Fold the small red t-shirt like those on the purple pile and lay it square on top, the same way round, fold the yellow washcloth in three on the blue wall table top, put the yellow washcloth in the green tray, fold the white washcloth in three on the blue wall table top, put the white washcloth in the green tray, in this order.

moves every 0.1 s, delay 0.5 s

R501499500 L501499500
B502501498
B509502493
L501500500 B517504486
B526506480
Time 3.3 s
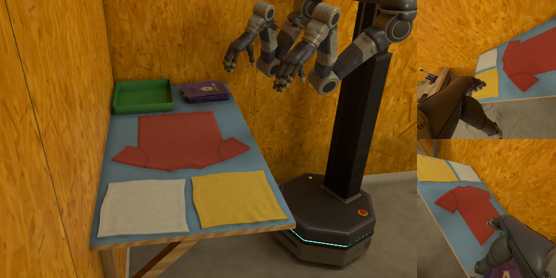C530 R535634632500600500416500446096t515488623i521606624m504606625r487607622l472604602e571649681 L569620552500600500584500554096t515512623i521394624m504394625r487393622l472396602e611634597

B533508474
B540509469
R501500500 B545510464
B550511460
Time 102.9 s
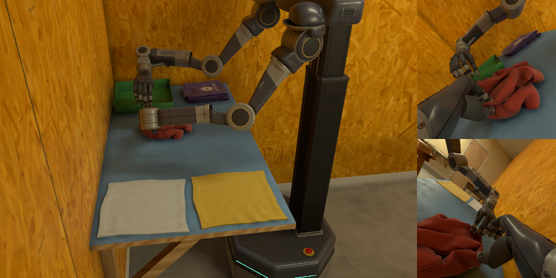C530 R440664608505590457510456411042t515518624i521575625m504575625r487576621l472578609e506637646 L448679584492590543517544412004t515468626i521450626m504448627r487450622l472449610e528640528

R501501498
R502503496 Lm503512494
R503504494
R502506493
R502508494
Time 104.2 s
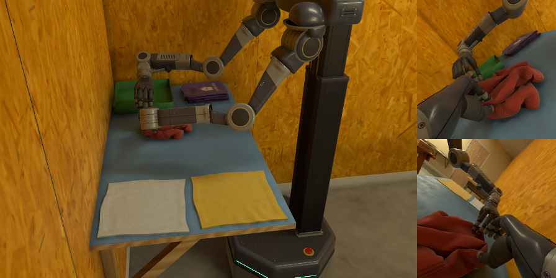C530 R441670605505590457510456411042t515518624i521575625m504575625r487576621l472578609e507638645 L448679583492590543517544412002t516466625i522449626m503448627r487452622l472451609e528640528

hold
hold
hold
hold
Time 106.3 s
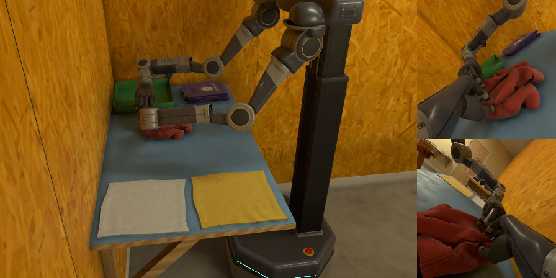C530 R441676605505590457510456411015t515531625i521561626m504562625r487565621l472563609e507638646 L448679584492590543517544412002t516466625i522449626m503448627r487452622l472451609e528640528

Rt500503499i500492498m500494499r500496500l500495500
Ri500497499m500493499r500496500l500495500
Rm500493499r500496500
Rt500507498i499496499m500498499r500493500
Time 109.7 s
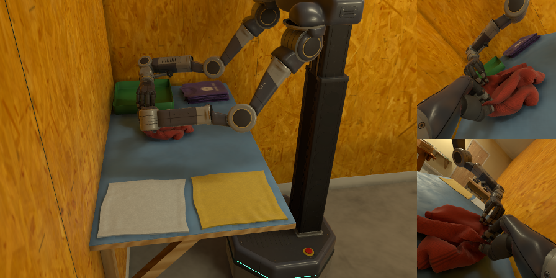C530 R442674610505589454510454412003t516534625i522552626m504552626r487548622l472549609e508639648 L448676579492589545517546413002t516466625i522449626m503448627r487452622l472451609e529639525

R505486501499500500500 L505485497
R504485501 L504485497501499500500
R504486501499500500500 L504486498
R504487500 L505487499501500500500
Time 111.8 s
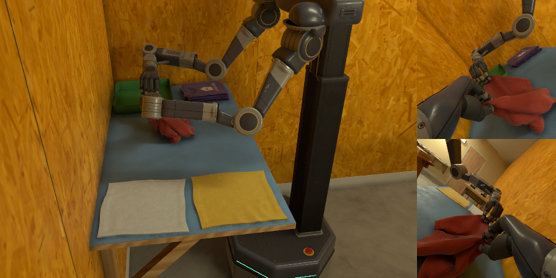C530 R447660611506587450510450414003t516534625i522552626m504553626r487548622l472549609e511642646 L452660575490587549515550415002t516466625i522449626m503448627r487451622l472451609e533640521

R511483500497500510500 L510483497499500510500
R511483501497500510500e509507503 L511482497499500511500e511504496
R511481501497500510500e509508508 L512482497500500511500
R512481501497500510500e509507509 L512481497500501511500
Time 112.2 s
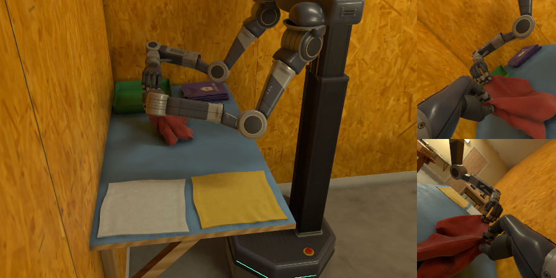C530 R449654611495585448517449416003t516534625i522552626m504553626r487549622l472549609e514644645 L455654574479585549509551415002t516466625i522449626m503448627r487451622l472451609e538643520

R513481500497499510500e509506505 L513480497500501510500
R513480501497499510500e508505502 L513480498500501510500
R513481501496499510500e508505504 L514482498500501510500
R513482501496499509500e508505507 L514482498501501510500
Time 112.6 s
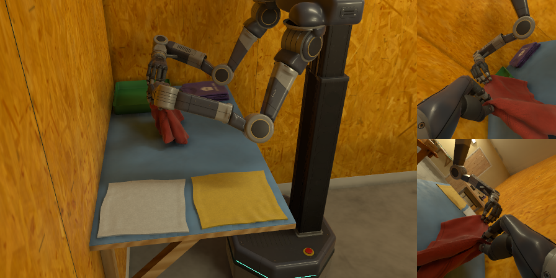C530 R453646611482581444525449418003t516535625i522552626m504553626r487549622l472549609e519648646 L459646573466581548500551414002t516466625i522449626m503448627r487451622l472451609e543646519

R513483501497499508500e507504505 L513483499501501509500
R512484501498500508500t503536483 L512484500500501508500
R510487500498500507500 L511486499500500507500
R509489500498499506500 L510489499500500506500
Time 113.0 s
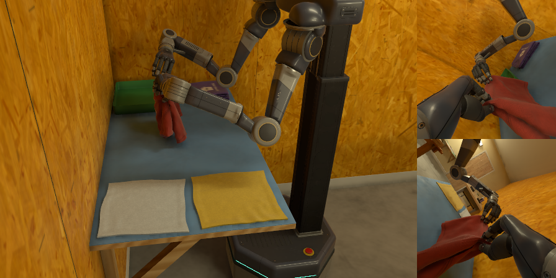C530 R457638611471575441533450420003t516535625i522552626m504553626r487549622l472549609e523651648 L463638572455575548492550414002t516466625i522449626m503448627r487451622l472451609e548648520

R506493501 L506494499
L502498500t503463483
hold
hold
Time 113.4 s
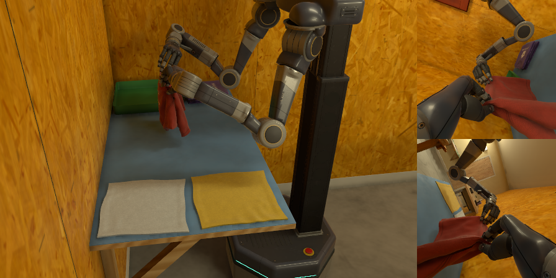C530 R462631610463569438540451422003t517535625i522553626m504553626r487548622l472549609e526652649 L468631572446568549484549414002t516466625i522449626m503448627r487451622l472451609e551650521

hold
hold
hold
hold
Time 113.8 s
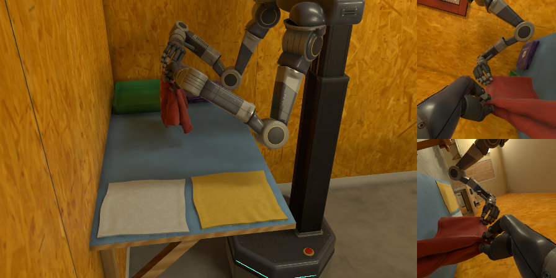C530 R464629610461566436543452424003t517535625i522553626m504553626r487548622l472549609e527652649 L470629571443566549482548414002t516466625i522449626m503448627r487452622l472451609e552650521

hold
hold
hold
hold
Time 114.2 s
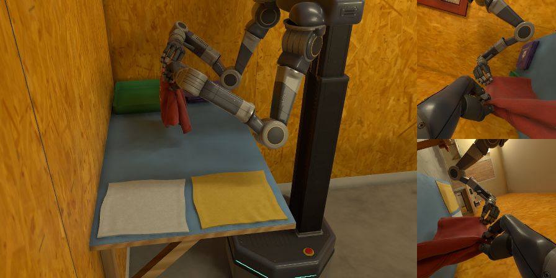C530 R464629610461566436543452424003t517535625i522553626m504553626r487548622l472549609e527652649 L469629571444566550482549414002t516466625i522449626m503448627r487452622l472451609e552650521

B497498500
B488492500
B475483500
B464476500
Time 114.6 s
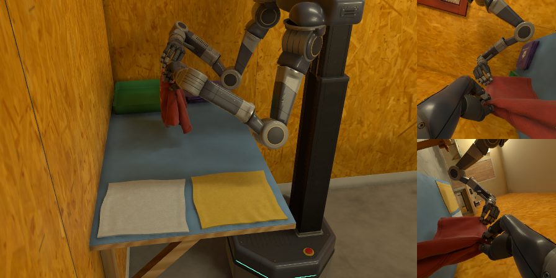C530 R464629610461566436543452424003t517535625i522553626m504553626r487548622l472549609e527652649 L469629571444566549482549414002t516466625i522449626m503448627r487452622l472451609e552650521

B459474501
B460475501
B468479500
B481487500
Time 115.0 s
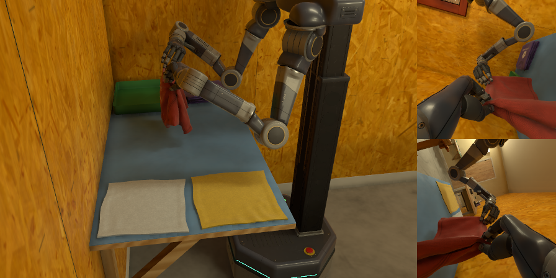C530 R466629612461567437542452423003t517535625i522553626m504553626r487548622l472549609e532652654 L471630573444566550482549415002t516466625i522449626m503448627r487452622l472451609e557650525

hold
hold
hold
hold
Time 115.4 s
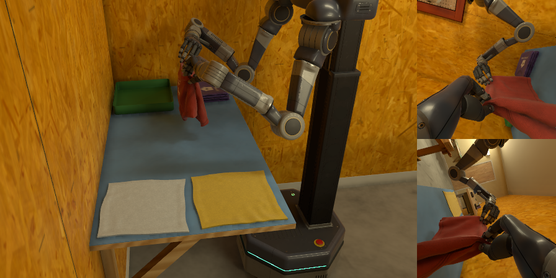C530 R484628628461566436543452424003t517535625i522553626m504553626r487548622l472549609e547652667 L490628589443566549482548414002t516466625i522449626m503448627r487452622l472451609e572650539

hold
hold
hold
hold
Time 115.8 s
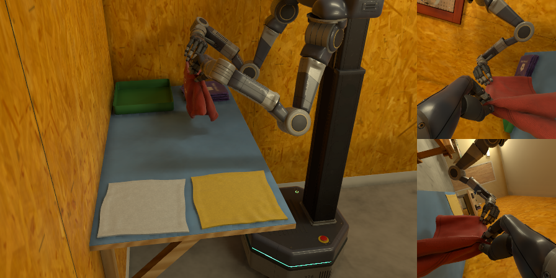C530 R484629629461567436543452424003t517535625i522553626m504553626r487548622l472549609e548652668 L490629590444566549482549414002t516466625i522449626m503448627r487452622l472451609e573650540

hold
hold
R502499501 L502499501
hold
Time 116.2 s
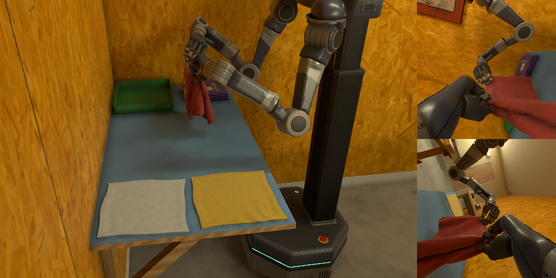C530 R486629629461566436543452424003t517535625i522553626m504553626r487548622l472549609e548652668 L491629590443566549482548414002t516466625i522449626m503448627r487452622l472451609e573650540

hold
hold
hold
hold
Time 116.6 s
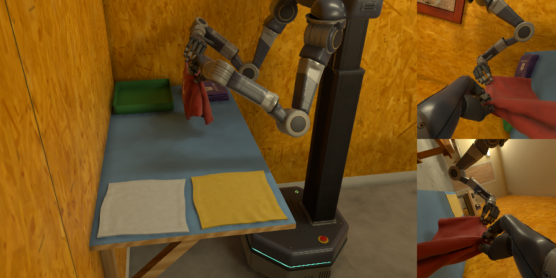C530 R485629629461566436543452424003t517535625i522553626m504553626r487548622l472549609e548652668 L491629590444566549482549414002t516466625i522449626m503448627r487452622l472451609e573650540

hold
hold
hold
hold
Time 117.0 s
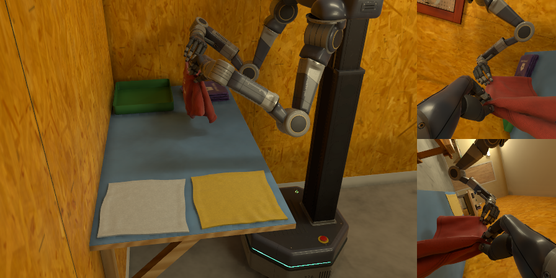C530 R485629629461566436543452424003t517535625i522553626m504553626r487548622l472549609e548652668 L491629590444566549482549414002t516466625i522449626m503448627r487452622l472451609e573650540

hold
hold
hold
hold
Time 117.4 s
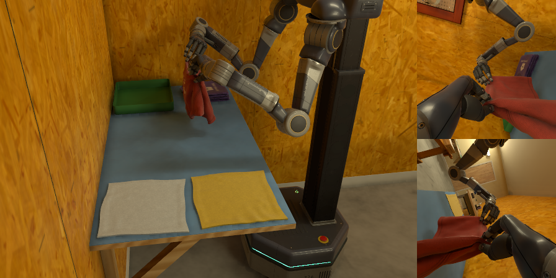C530 R485629629461566436543452424003t517535625i522553626m504553626r487548622l472549609e548652668 L491629590444566549482549414002t516466625i522449626m503448627r487452622l472451609e573650540

hold
hold
hold
hold
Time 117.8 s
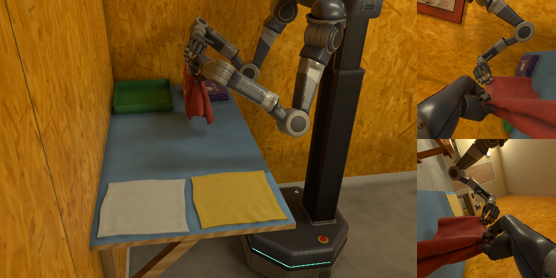C530 R485629629461566436543452424003t517535625i522553626m504553626r487548622l472549609e548652668 L491629590444566549482549414002t516466625i522449626m503448627r487452622l472451609e573650540

hold
hold
hold
hold
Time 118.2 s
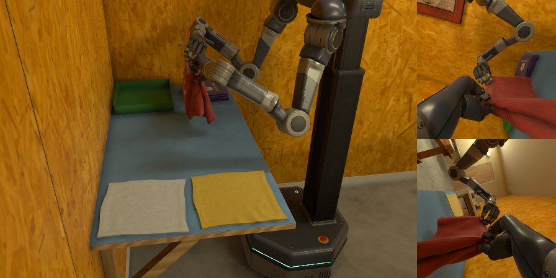C530 R485629629461566436543452424003t517535625i522553626m504553626r487548622l472549609e548652668 L491629590444566549482549414002t516466625i522449626m503448627r487452622l472451609e573650540

R505499496 L505499495
R510499491 L510499490
R512500489 L512499488
R513500489 L513500488
R514500489 L514500488
R514500489 L514500488
R515501490 L515501489
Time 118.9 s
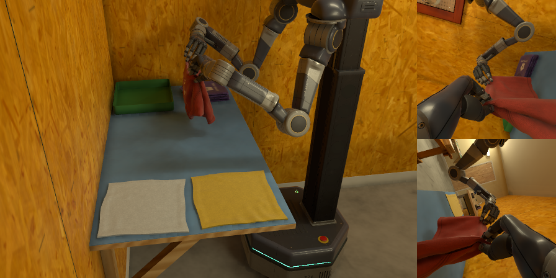C530 R487629627461566436543452424003t517535625i522553626m504553626r487548622l472549609e549653668 L492629588443566549482549414002t516466625i522449626m503448627r487452622l472451609e575651540

R516501490 L516501490
R518501491 L517501491
R518501492 L517501491
R518502493 L517502492
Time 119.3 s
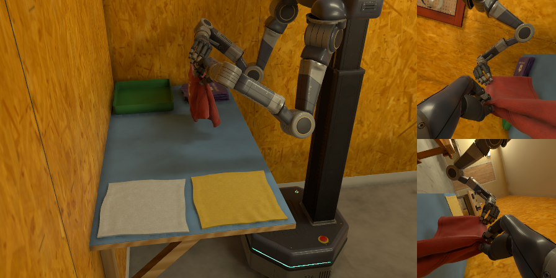C530 R492629622461566436543452423003t517535625i522553626m504553626r487548622l472549609e554655667 L497629584443566549482549414002t516466625i522449626m503448627r487452622l472451609e579653541

R518502494 L517502493
R518503497500500499500 L518502496500500499500
R519504499500501498500 L519504498500500498500
R521507501500500496500 L521507500501501496500
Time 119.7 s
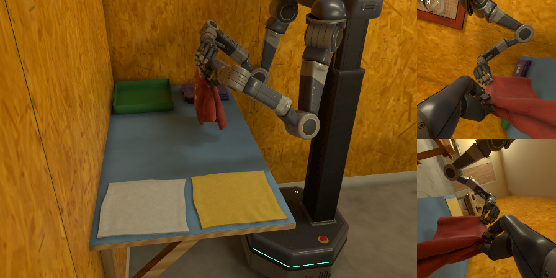C530 R499630618461566436543452423003t517535625i522553626m504553626r487548622l472549609e561657667 L504630579443566549482549414002t516466625i522449626m503448627r487452622l472451609e583655543

R523510503500500494500 L523510503501501494500
R520512504501500493500 L520512504501500492500
R513514504501500492500 L513513503501500492500
R501515502501500492500 L501514500501500492500
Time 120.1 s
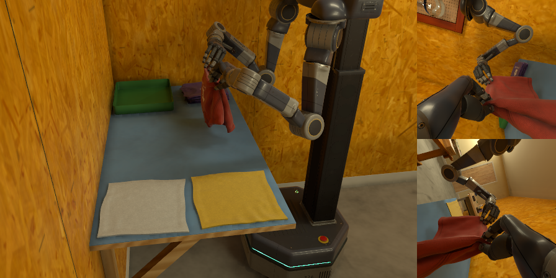C530 R507632615461567437541451423003t517535625i522553626m504553626r487548622l472549609e568659668 L513632576444567549483549415002t516466625i522449626m503447627r487452622l472451609e588657547

R490515500501500492500 L491515499501500492500
R483514498501500491500 L484515498501500491500
R480513498501500492500 L480513497501500491500
R479511498501500493500 L479511496500500493500
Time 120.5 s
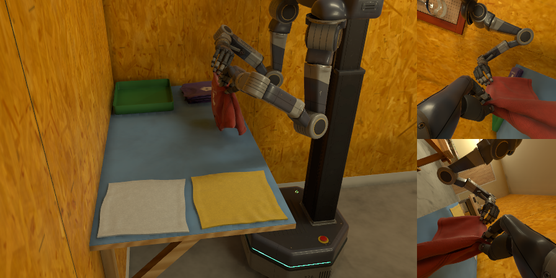C530 R515636616467571437537449423003t517535625i522553626m504553626r487548622l472549609e577660670 L521636578451570551487552416002t516466625i522449626m503448627r487452622l472451609e593659554

R479509498501500494500 L479509496500499494500e488493482
R478508498501500494500 L477508497501499495500
R476507497501500495500 L476507496501500495500
R475507497501501495500 L475507496501500495500
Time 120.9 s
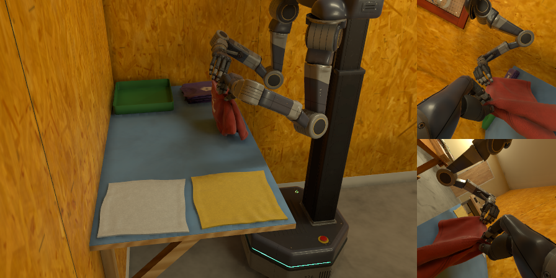C530 R509644616478576439530445422003t516535625i522553626m504553626r487548622l472549609e572660669 L515644577462576553495555417002t516466625i522449626m503447627r487452622l472451609e590658550

R476508497501501495500 L475507497500499495500
R477508498501500495500 L476508497500499495500
R479509498501500495500 L478509497501499495500
R480511498501501495500 L479510497501499496500
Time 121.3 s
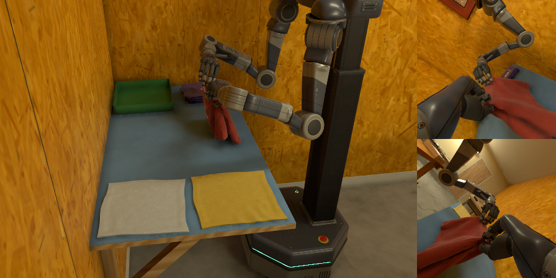C530 R499648614486578439525444421003t516535625i522553626m504553626r487548622l472549609e562658667 L505648575469579554499556417002t516466625i522449626m503447628r487452622l472451609e583654542

R480512498501501496500 L481512497500500496500
R481513499501500497500 L482513497500500496500
R484513499501500497500 L483512497500499497500
R491508500 L490507499
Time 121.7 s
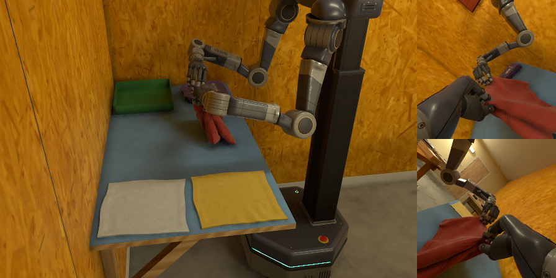C530 R489652613492580441520443421003t516535625i522553626m504553626r487548622l472549609e553655665 L495652574475580554504557418002t516466625i522449626m503447628r487452622l472451609e575650538

R497502501500501500500 L498502500
R501499501 L502499500500500500500
hold
hold
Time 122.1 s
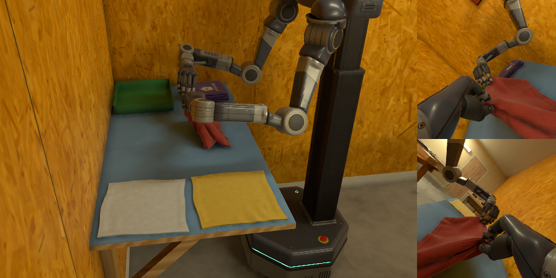C530 R481658611498581442516443420003t516535625i522553626m504553626r487548622l472549609e546651665 L487658573481581555508557419002t516466625i522449626m503447628r487452622l472451609e567646536

hold
hold
hold
R494506500500500498500 L494506499500500499500
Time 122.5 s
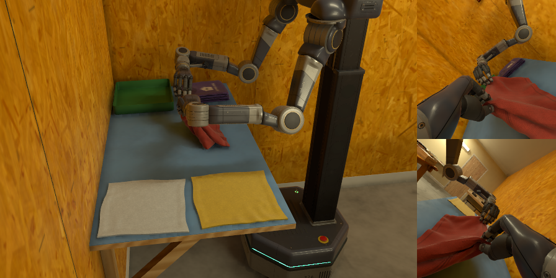C530 R479659611498581442515443419003t516535625i522553626m504553626r487548622l472549609e546651664 L485659572481581555509558419002t516466625i522449626m503447628r487452622l472451609e567645536

R487513499500500497500 L488514498500500497500
R485515499501500497500 L486516498500500496500
R487516499501500497500 L487515498500499497500
R490516499500501497500 L490515499500499498500
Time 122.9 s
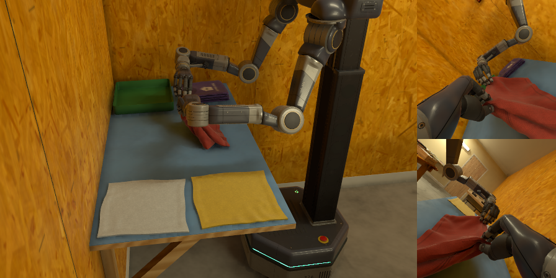C530 R479660611498581442515443419003t516535625i522553626m504553626r487548622l472549609e546651664 L485659572481581555509557419002t516466625i522449626m503447628r487452622l472451609e567645535

R492515499500501498500 L492515499500500498500
R493515500501500498500 L493515499500500498500
R493515500501500498500 L493515499500500498500
R494514500 L494515499500499498500
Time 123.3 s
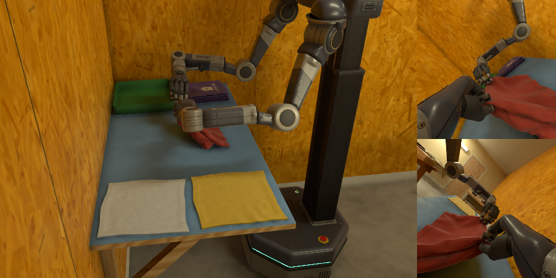C530 R474665610502582442513443419003t516535625i522553626m504553626r487548622l472549609e540647664 L480665571485582556511557419002t516466625i522449626m503447628r487452622l472451609e560642535

R495514501500501499500 L495514499500499498500
R496513502 L497513498500500499500
R497512502499500500500 L497512498
R497511502499500500500 L498511498501500501500
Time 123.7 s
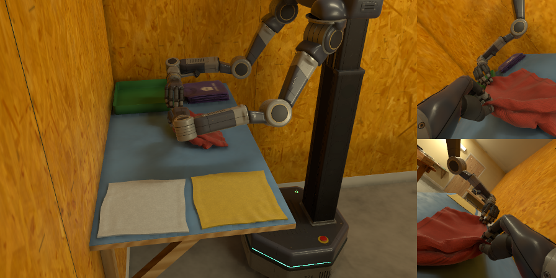C530 R470674609506582443510443419003t516535625i522553626m504553626r487548622l472549609e536644664 L475674571489582557513558419002t516466625i522449626m503447628r487452622l472451609e555638536

R498510502 L499509498
R499505502 L500505499
hold
hold
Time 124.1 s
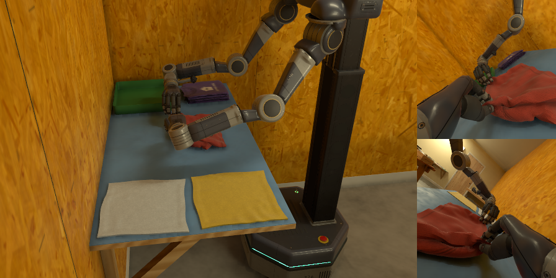C530 R467680610507581442510442419003t516535625i522552626m504554626r487548622l472549609e532641665 L473680570490582557515558420002t516466625i522449626m503447628r487452622l472451609e549634538

hold
Rt503533485i497480492m501490495r501500500l500501500 Lt503466485i497519491m502512493r501500500l500499500
Rt501519492i498492496m500498497r500506500l499506501 Lt502480492i498504498m501503496r500494500l500494500
Rt500501498i499507500m500508499r500516501l499514501 Lt500498498i499492500m500490500r499483502l499487501
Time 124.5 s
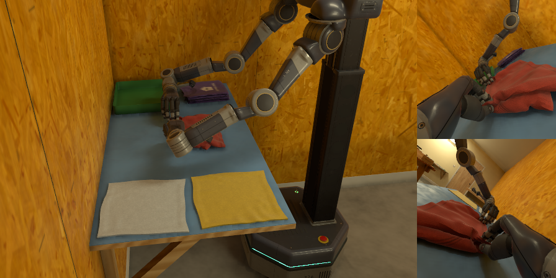C530 R466683610507581442509441419003t516535625i522552626m504554626r487548622l472549609e530640665 L472683570489581558514559421003t515465625i522449626m503447628r487452622l472451609e546631539

Rt500493499i500512500m500511499r500514499l500516500 Lt500507499i500487500m499491498r500488500l500485500
Rt500491500i500512499r501511499 Lt500510500i500485500m500491498r501493499l500491500
Ri500509498m500505499r501504499l501506499 Li500491499m500495498r501495498l501494499
R502499500499500500500t500498500i500503499m500501499 Lt500503500i500498499m500498499r500496499l501496500
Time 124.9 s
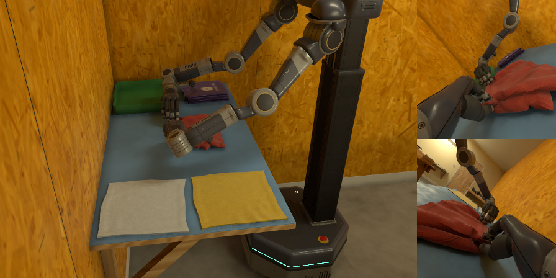C530 R466683610507581442509442419005t515535625i521554626m504556626r487553623l471553610e530640665 L472683570489581558514559420004t515464625i521446626m505444627r487448622l472447609e546631539

Ri500499500l501501500 Li500502499
Rm500499501 Lt500499500i500502500l500499500
Li500499500m500499500r500501500l500502500
Ri500501500m500501500r500498500l500498500 Lt500495499i500501500m500501500r500504500l500504500
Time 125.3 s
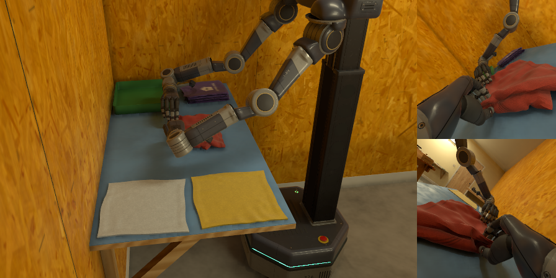C530 R466683610507581442509442419023t515528624i521566625m504566625r487566622l472567609e530640665 L472683569489581558514559420024t515472624i521432626m504434625r488437622l472435609e546632539

Rt501505499i500498499m500499499r500495500l500495500 Lt501491498i500503499m500502500
R501498502502500500500t501507499i500497499 L502498499498500500500i500504499
R500497505505500501500 L502497496495500499500l500501500
R500495508508500501500 L502495493492500499500t500499500r500501500l500501500
R501493509510500501500m500499500r500499500l500499500 L503494493491500498500t499502501i500500501r500502500l500502500e508501490
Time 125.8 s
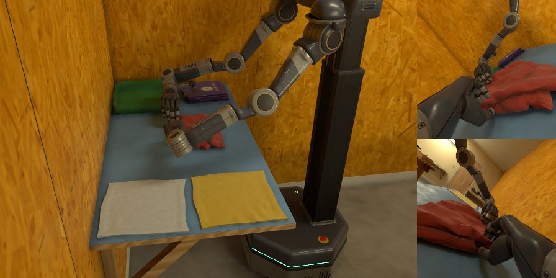C530 R466683610507581441509441420023t515528624i521566625m504566625r488565622l472567609e530640665 L472683569489581558514559420020t515469623i521434625m504434625r487437621l473435610e546632539

R501492507510502501500t500499500 L504493493491498498500t499503501i500499501
R502490506509505500500t499493501i500503501m500501500r500505500l500505500 L505491493491495498500t499503501
R504488505508508500500 L506488494492492498500t499507501i500498500m500499500r500494500l500494500
R504484504507511500500m500501501 L506485495493489497500r500494500
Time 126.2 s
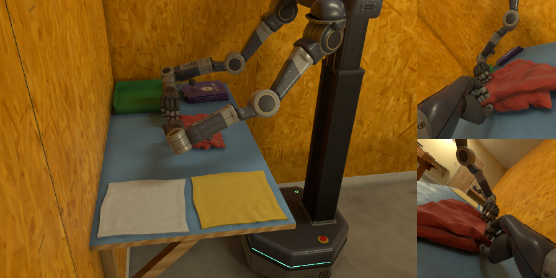C530 R466682613506586449510449415014t516535623i521563624m504565625r488561622l472563609e531641666 L472682567491586550515551415012t516464622i521437624m504436625r487439621l473437609e548633537

R504482504507512499500 L506482496494487497500t500504501
R504480504507513499500 L506480496494486498500
R505481503507514500500 L506480496493486498500
R506483503507515500500 L506482496493486497500
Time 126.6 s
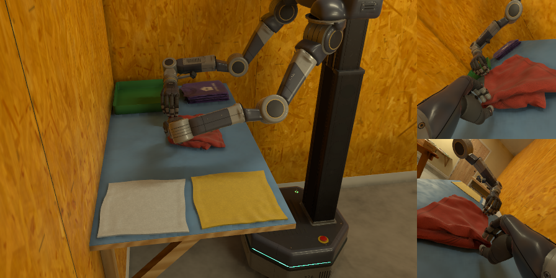C530 R466678615502592460503460409020t515530624i521565625m504565625r488564622l472566609e536645666 L474679564490592539523540411017t515468624i521436625m504436625r487438621l473436610e556637533

R507485504506515499500 L506485497494485497500
R508488504504516498500 L507488497496484497500
R508491504503517498500 L508490497498483497500
R509493504503517497500 L509492498499483497500
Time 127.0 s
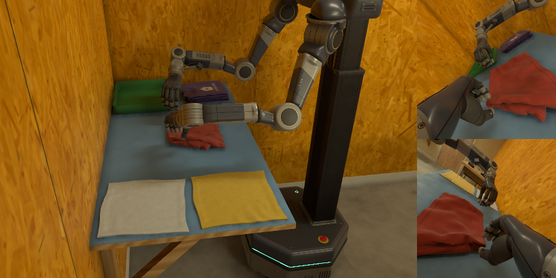C530 R468669618495596472481472406023t515528624i521565625m504565626r488566622l472568609e543650666 L476670561487596525545528415022t515472624i521435625m504435625r487434621l472432610e566642531

R510493503502517497500 L510493499499483497500e515507504
R511493504502517498500 L510493500498483497500
R512494504502517498500 L512493501498483497500
R513494504502517498500 L513493502499483497500
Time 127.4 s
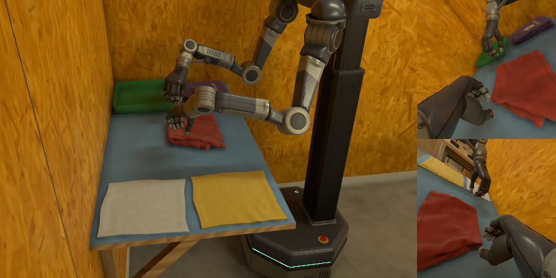C530 R470665619492598479460478411023t515528624i521565625m504565626r488566622l472568609e550653665 L479665559486598517564522426022t515472624i521435625m504435625r487434621l472432610e573646532

R513494503502517498500 L514494503499483497500
R513495503502517498500 L514494503498483497500
R514496503502516497500 L514495504498484498500
R515496503502515497500 L515496505499484498500
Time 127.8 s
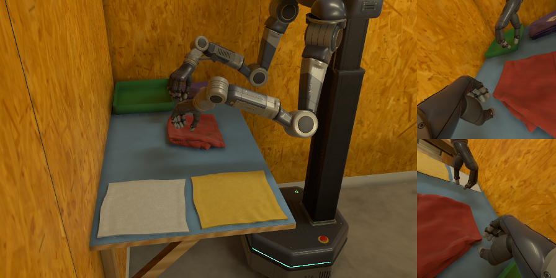C530 R475662621491598485437483424023t515528624i521565625m504565626r488566622l472568609e557656665 L483663558487598512582517446022t515472624i521435625m504435625r487434621l472432610e579650535

R514496503502515498500 L515496505499485497500
R514497503502515498500 L515496505499486497500
R515498502502514498500 L515497506499486497500
R514498502501513498500 L514498506499487498500
